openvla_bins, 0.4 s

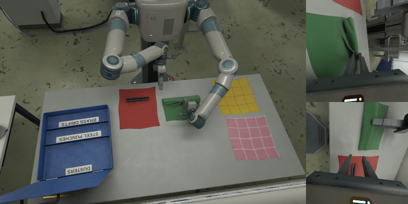R 49 -107 1250, 2 78 62, 11 62 -78, 41. L 216 -7 1272, -11 -44 89, -3 -89 -45, 15. Base. Camera 2045, 4 -45 -89

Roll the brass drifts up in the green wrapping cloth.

128 128 128 128 128 128 82 128 130 128 126 128 128 23 128 128 128
